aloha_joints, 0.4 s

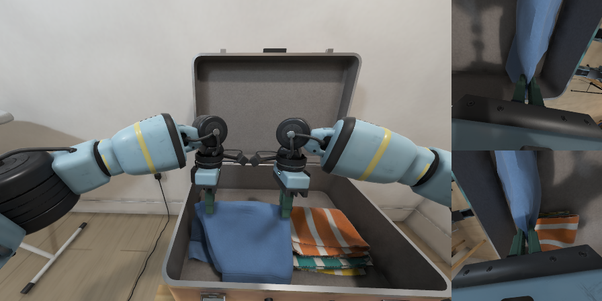R joints 135 31 -87 88 -74 103 -28, 555 -156 186, -30 1 -95, 95 -4 -30, 8. L joints 135 13 -86 75 -75 103 -29, 565 42 188, -29 1 -96, -95 6 29, 8. Torso joints 127. Base. Head 0 32. Camera 298 0 531, 85 0 -52, 0 -100 0
[2.356, 0.221, -1.508, 1.302, -1.303, 1.789, -0.512, 0.07, 2.353, 0.545, -1.512, 1.535, -1.285, 1.793, -0.495, 0.07, 0.127, 0.000, 0.000, 0.000, -0.001, 0.550]

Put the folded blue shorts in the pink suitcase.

[2.325, 0.141, -1.542, 1.102, -1.371, 1.769, -0.653, 0.05, 2.317, 0.481, -1.536, 1.378, -1.362, 1.766, -0.602, 0.05, 0.127, 0.000, 0.000, 0.000, 0.001, 0.550]
